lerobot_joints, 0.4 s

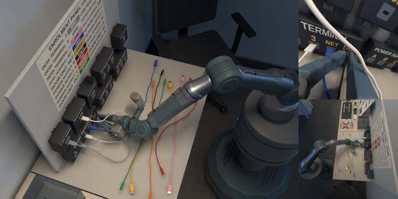R joints -48 53 82 70 -43 130, 692 500 61, 94 8 -34, 11 -99 8, 8. Torso joints 23. Base. Camera 117 1003 1254, 30 -48 -82, -86 -52 -1
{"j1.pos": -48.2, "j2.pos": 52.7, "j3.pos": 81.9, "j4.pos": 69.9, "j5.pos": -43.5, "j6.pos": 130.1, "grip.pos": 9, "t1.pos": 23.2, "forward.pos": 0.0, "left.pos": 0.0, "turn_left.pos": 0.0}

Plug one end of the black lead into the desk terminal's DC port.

{"j1.pos": -47.5, "j2.pos": 54.0, "j3.pos": 79.2, "j4.pos": 70.4, "j5.pos": -42.5, "j6.pos": 128.5, "grip.pos": 0, "t1.pos": 23.3, "forward.pos": -0.1, "left.pos": 0.0, "turn_left.pos": 0.0}
